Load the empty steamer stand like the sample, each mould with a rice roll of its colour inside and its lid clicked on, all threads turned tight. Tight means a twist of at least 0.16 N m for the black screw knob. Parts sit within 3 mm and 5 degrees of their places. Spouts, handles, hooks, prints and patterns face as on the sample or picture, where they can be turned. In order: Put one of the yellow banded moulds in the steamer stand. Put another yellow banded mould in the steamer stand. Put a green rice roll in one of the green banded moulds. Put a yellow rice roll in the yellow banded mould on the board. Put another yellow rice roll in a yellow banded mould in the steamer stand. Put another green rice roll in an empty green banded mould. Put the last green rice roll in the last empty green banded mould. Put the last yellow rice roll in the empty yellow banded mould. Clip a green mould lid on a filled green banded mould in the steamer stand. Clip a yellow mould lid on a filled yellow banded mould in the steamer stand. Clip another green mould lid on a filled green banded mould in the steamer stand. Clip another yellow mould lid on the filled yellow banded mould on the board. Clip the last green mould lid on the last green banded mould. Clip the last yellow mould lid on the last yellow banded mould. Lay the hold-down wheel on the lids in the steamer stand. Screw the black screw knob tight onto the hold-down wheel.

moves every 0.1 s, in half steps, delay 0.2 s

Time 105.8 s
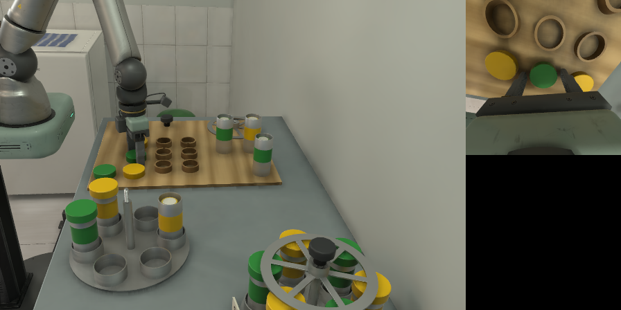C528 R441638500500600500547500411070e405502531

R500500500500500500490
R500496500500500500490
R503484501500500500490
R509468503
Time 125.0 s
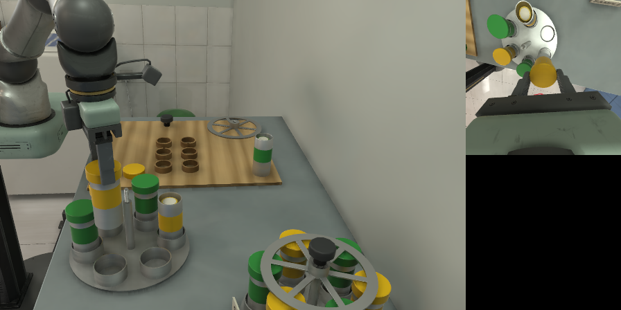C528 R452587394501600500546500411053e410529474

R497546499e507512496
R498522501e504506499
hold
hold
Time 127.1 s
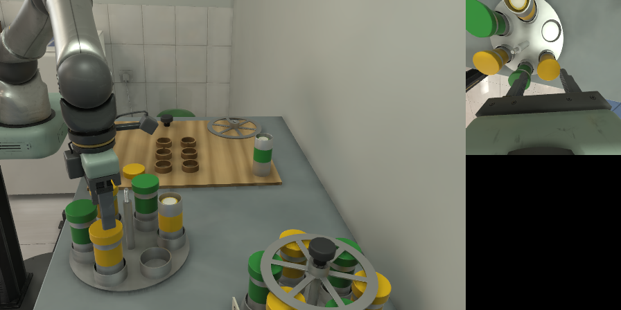C528 R449606397501600501547500411067e412529477

R473498599
R470504604501500502500
R468510603
R469516602
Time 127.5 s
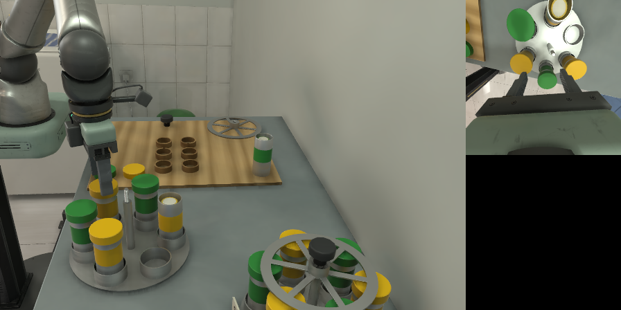C528 R444603416502600500547499411067e408513493

R472520603
R471524601501500502500
R469526602
R471528601
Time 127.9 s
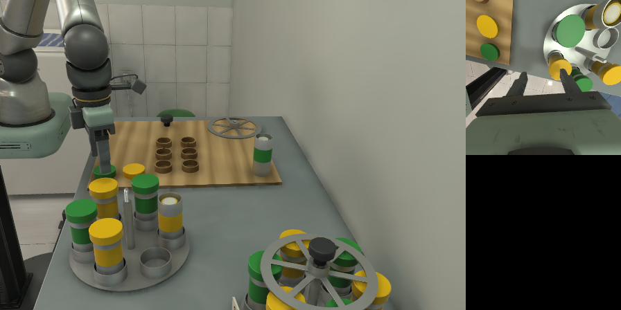C528 R438606436501600500546500411067e400502508

R472532597
R474540590e477486534
R476544583501500502500
R481548567
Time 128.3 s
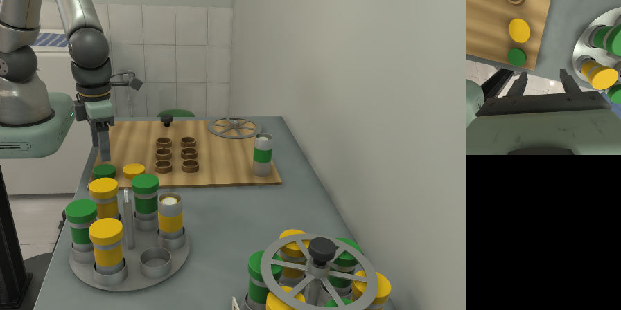C528 R431613461501600500546500411067e391496517

R486552549
R493550530
R496542514
R497524503
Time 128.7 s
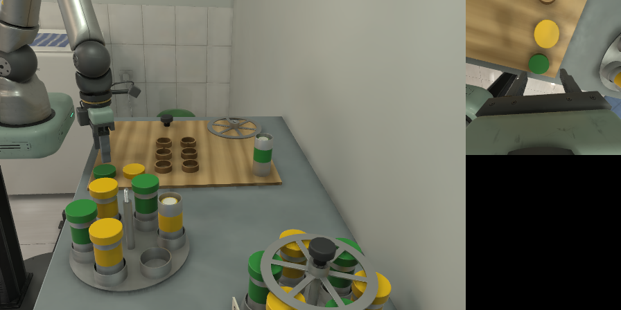C528 R426624476500600500546500411067e391495521

hold
hold
hold
R500510500
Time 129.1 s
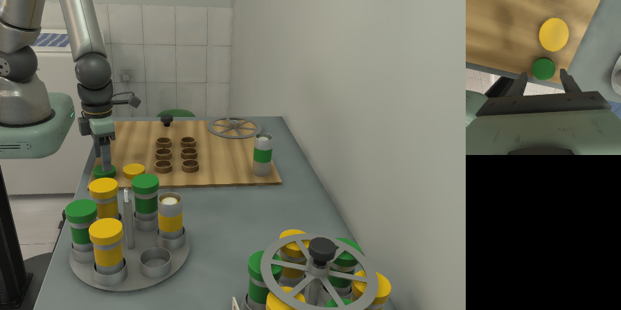C528 R425630478500600500546500411067e395497520

R500520500
R500528500
R500532500
R500526500
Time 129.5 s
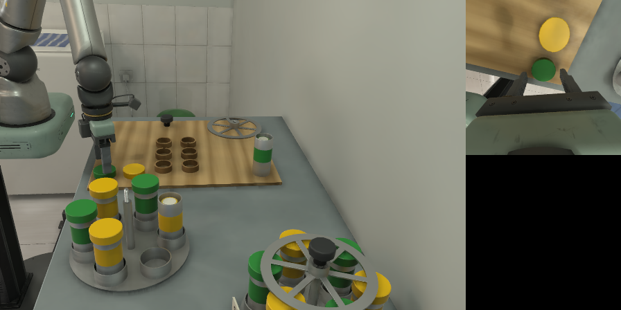C528 R426632478500600500546500411067e396498519

R500514500
hold
R500502500
R500500500498500501460
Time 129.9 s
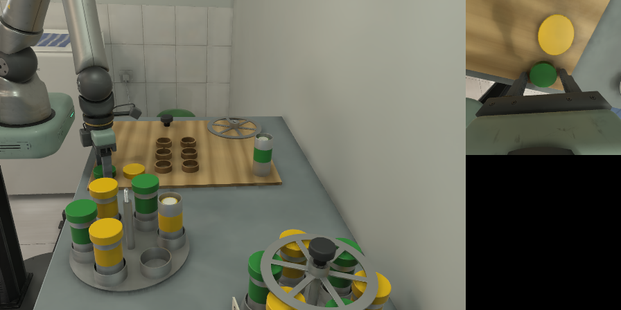C528 R426637478500600500546500411067e400501516

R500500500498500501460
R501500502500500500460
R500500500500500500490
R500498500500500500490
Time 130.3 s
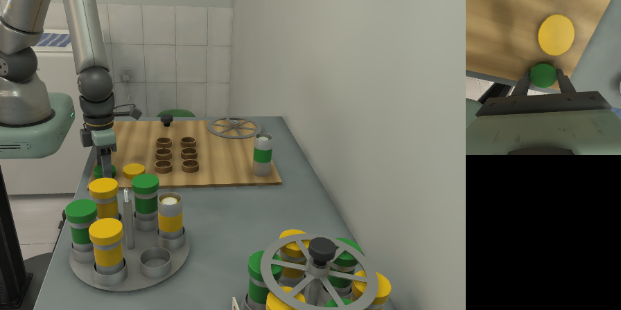C528 R426638478500600499547500411054e401501516

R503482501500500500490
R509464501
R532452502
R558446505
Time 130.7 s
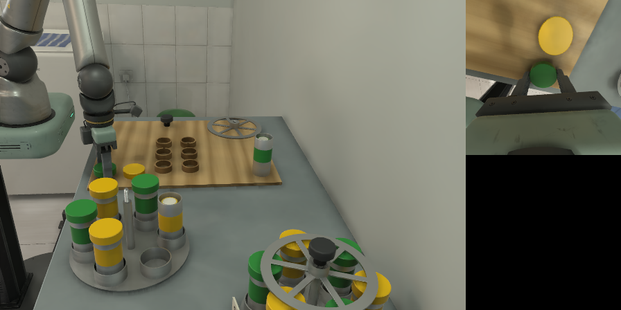C528 R426636478500600500546500411054e399500517

R580452508
R593462510
R602468510e536516520
R602468510e540520519
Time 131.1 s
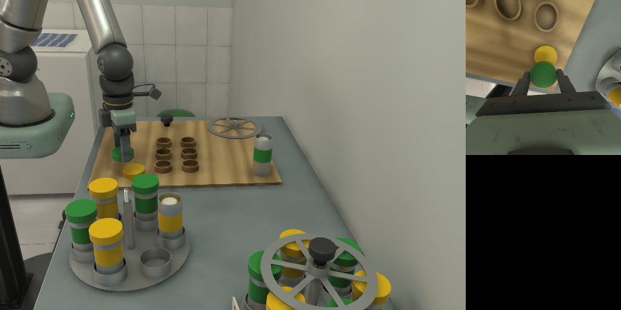C528 R440624480499600499546500411054e397498523

R602468510e540522513
R602470510e541524510
R600470510e542528508
R600470510e544532505
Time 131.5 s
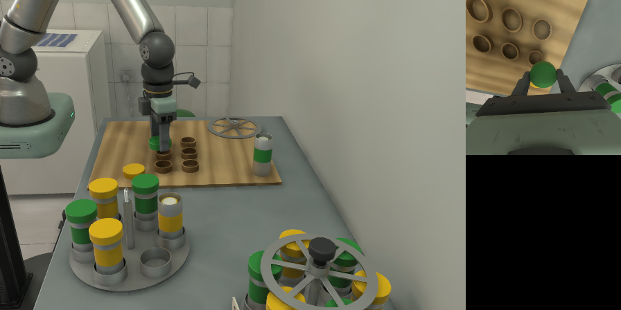C528 R463616482499600499546500411054e406502527

R602470510e547536504
R602470512e549540501
R602472512e549546497
R602472510e552552492
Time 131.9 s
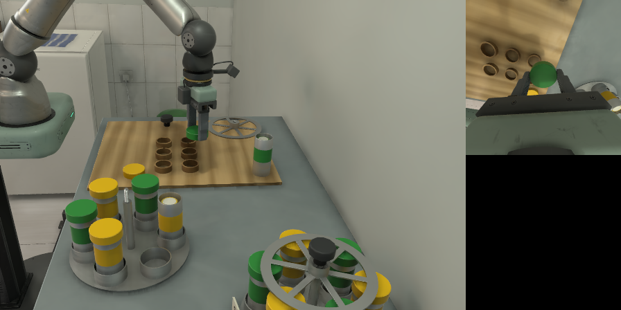C528 R486610484499600499546500411054e416510528

R604476509501500497500e555560489
R604480509
R597488507
R584496507
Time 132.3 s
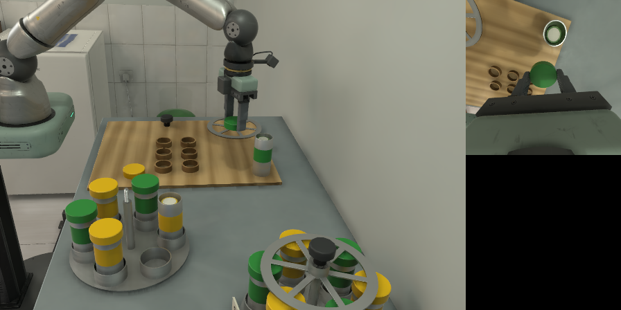C528 R509604487499600500547500411054e429522527

R556510505
R528518504
R511512501
hold
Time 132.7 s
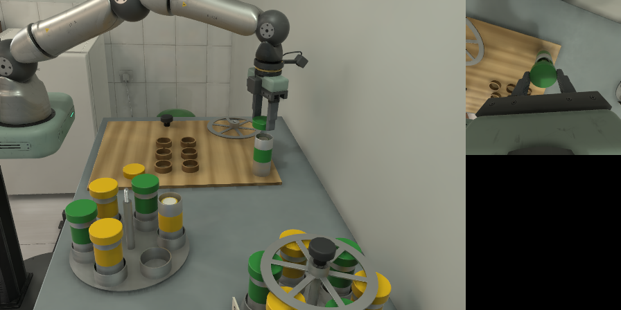C528 R524604488500600500547500411054e440539521

hold
hold
R500514500
R498530501
R498532501
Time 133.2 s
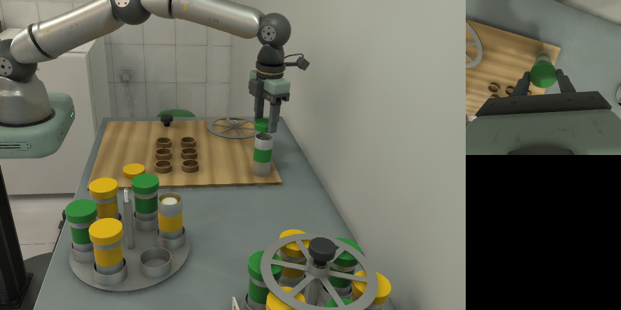C528 R525605488500600500547500411054e440541520

R500526500
R500524500
R500522500
R501518502
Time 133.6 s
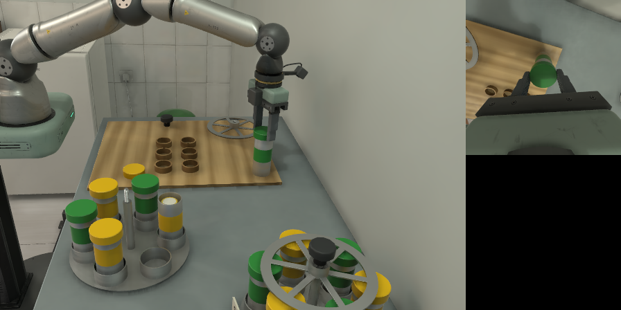C528 R525612488500600500547500411054e441542521

R500520500
R500526500
R500532500501500502500
R500534500
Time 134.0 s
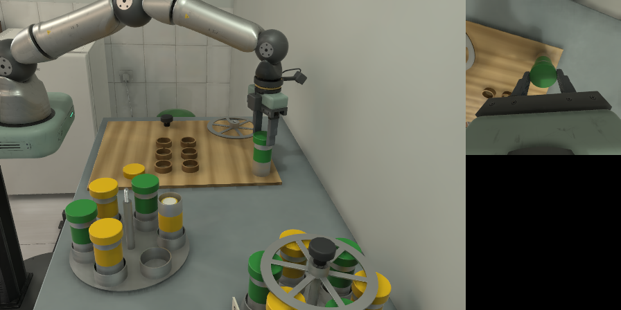C528 R525614488501600500547499412054e441542521

R500530500
R500518500
R500504500
R500490500
